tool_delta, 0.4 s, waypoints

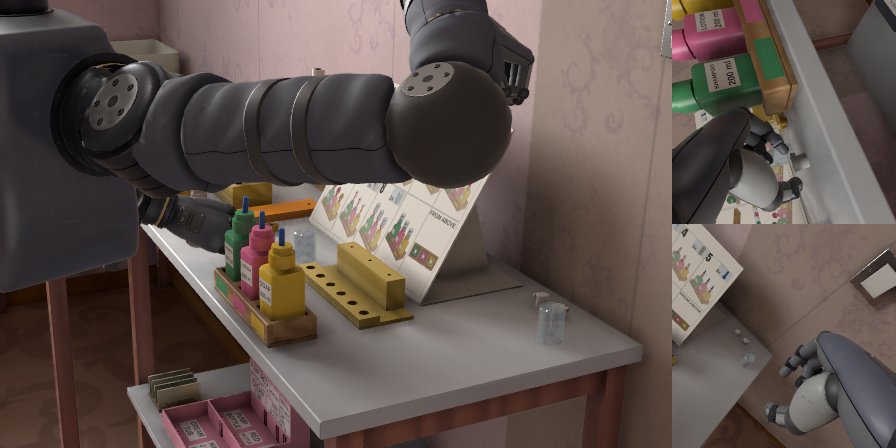R 166 268 1091, 0 100 0, 79 0 62, 20, tips 15 22 125, 15 71 126, 6 44 74, -10 40 66, -22 39 60. L -140 566 1445, 54 53 66, -77 -1 64, 18, tips 15 -23 124, 15 -70 126, 7 -43 74, -10 -41 65, -21 -39 59. Base. Camera 1413, 0 34 94, 100 -1 0

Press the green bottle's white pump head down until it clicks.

R500500500500500500499t500500500i500500500m500500500r500500499l500500500 L485500491500500500501t500500500i500500500m499500500r500501501l500500500 B500500500
